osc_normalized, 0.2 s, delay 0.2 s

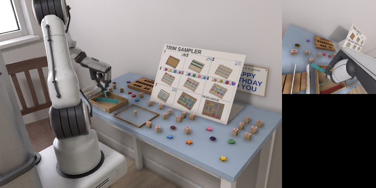R 459 346 73, 1 -4 -100, 80 -60 3, 0, tips 22 58 176, 23 76 178, 9 65 89, -14 60 80, -31 59 72. Base. Camera -289 -693 623, 63 64 -43, 68 -73 -8

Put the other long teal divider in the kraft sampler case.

[0.000, -0.098, 0.008, -0.029, -0.042, 0.267, 1.00, 0.000, 0.000, 0.000, 0.000, 0.000, 0.000, 0.000, 0.000, 0.000, 0.000, 0.000, 0.000, 0.000, 0.000, 0.000, 0.000, 0.000, 0.000]
